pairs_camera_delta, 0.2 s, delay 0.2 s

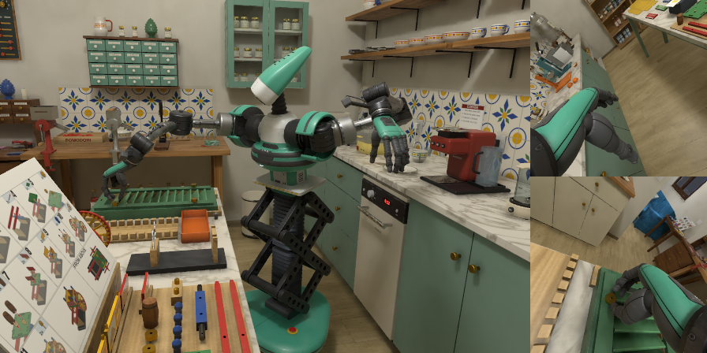R -536 71 1358, -2 97 25, -99 -5 11, 18, tips 13 31 123, 23 66 125, 6 62 123, -10 43 56, -22 42 51. L 335 -36 1088, -3 97 25, -19 -25 95, 96, tips 15 12 123, 21 -106 124, 4 -106 125, -13 -107 122, -28 -104 102. Base. Camera 1366, 2 -97 -25

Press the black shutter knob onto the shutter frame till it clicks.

R: position x=+67 y=-16 z=-2 rotation rx=+0.1 ry=-12.6 rz=-3.2 grip=+5 thumb thumb_x=+2 thumb_y=-4 thumb_z=+0 index index_x=+1 index_y=+0 index_z=+0 middle middle_x=+0 middle_y=+3 middle_z=+1 ring ring_x=+0 ring_y=-2 ring_z=+7 little little_x=+1 little_y=-1 little_z=+4 | L: position x=+0 y=+0 z=+0 | base forward=+0 left=+0 turn_left=+0.0
